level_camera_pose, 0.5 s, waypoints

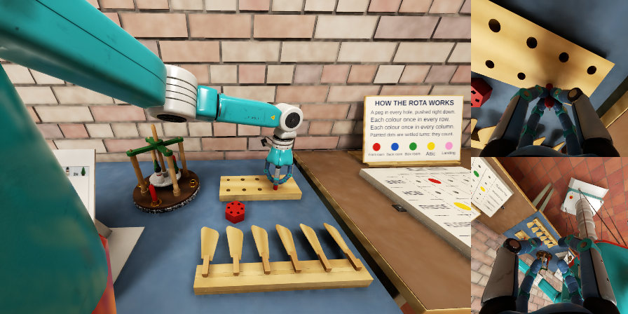R 368 -91 -150, -20 91 36, -96 -11 -26, 40, tips 0 -26 123, 27 0 123, 0 27 123, -27 0 123. L 140 320 435, 0 100 0, 33 0 94, 8, tips 0 10 123, 10 0 122, 0 -11 123, -11 0 123. Base. Head 46 28. Camera 1165, 0 47 88, 100 0 0
R592477212480591536404489474040t500500500i500500500m500500500r500500500 L535580359500600500533500594008t500500500i500500500m500500500r500500500 B500500500 E500500

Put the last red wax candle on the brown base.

Ri501500500 L535577359500600500533500594000t500482489i477500484m500526482r524500484
